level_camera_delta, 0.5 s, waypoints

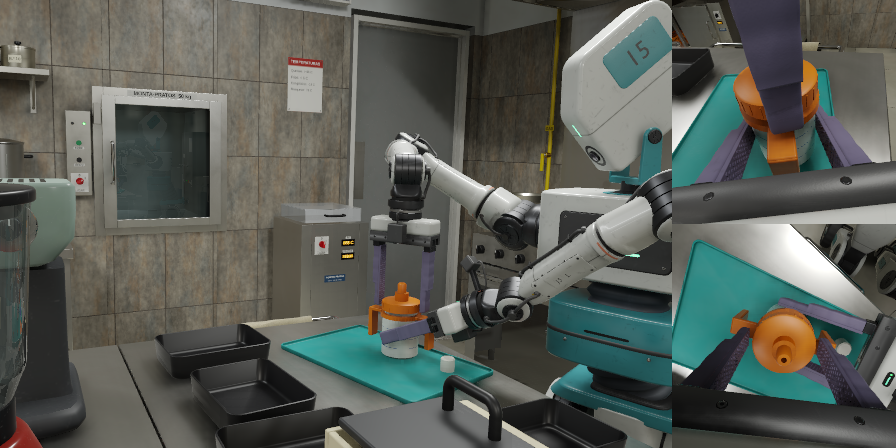R 137 296 1151, 0 100 0, 85 0 -53, 87. L 134 360 1154, -71 42 57, 63 0 78, 70. Base. Camera 407, 0 13 99, 100 -3 0

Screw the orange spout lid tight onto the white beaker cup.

R500500500500374500500 L501500500500500500491 B500500500
